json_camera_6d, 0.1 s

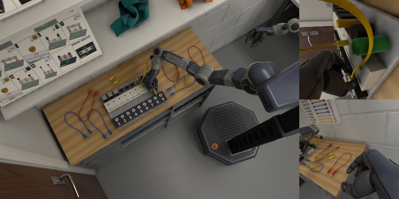R 583 -327 1419, -55 72 43, -71 -67 22, 11, tips 15 28 124, 15 65 126, 6 43 74, -10 40 66, -21 39 60. L 28 -56 1495, 36 84 42, 88 -45 15, 2, tips 15 -34 124, 16 -58 125, 6 -44 72, -10 -41 64, -21 -39 57. Base. Camera 1444, 1 -32 -95
{"right": {"position": [0.583, -0.327, 1.419], "rotation": [-0.447, 0.185, -0.875, -0.709, -0.671, 0.220], "gripper": 0.011, "thumb": [0.015, 0.028, 0.124], "index": [0.015, 0.065, 0.126], "middle": [0.006, 0.043, 0.074], "ring": [-0.010, 0.040, 0.066], "little": [-0.021, 0.039, 0.060]}, "left": {"position": [0.028, -0.056, 1.495], "rotation": [-0.316, -0.310, 0.896, 0.879, -0.452, 0.154], "gripper": 0.002, "thumb": [0.015, -0.034, 0.124], "index": [0.016, -0.058, 0.125], "middle": [0.006, -0.044, 0.072], "ring": [-0.010, -0.041, 0.064], "little": [-0.021, -0.039, 0.057]}, "base": [0.000, 0.000, 0.000]}

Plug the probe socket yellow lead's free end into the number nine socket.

{"right": {"position": [0.583, -0.327, 1.419], "rotation": [-0.446, 0.185, -0.876, -0.708, -0.671, 0.220], "gripper": 0.011, "thumb": [0.015, 0.028, 0.124], "index": [0.015, 0.066, 0.126], "middle": [0.007, 0.043, 0.074], "ring": [-0.010, 0.040, 0.066], "little": [-0.021, 0.039, 0.060]}, "left": {"position": [0.028, -0.060, 1.482], "rotation": [-0.318, -0.340, 0.885, 0.887, -0.436, 0.151], "gripper": 0.000, "thumb": [0.017, -0.051, 0.118], "index": [0.019, -0.042, 0.119], "middle": [0.006, -0.044, 0.069], "ring": [-0.010, -0.041, 0.061], "little": [-0.021, -0.039, 0.056]}, "base": [0.000, 0.000, 0.000]}
